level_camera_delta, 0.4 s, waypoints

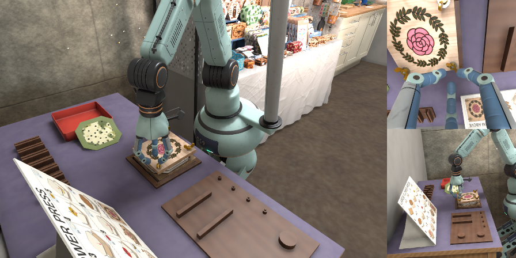R -107 471 572, -1 100 0, 7 0 -100, 24, tips 0 -20 146, 17 10 147, -18 10 147. Base. Camera 560, 1 54 84, 100 -1 0

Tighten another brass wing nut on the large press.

R504500556500507500490t500502501i498499500m501500500 B500500500
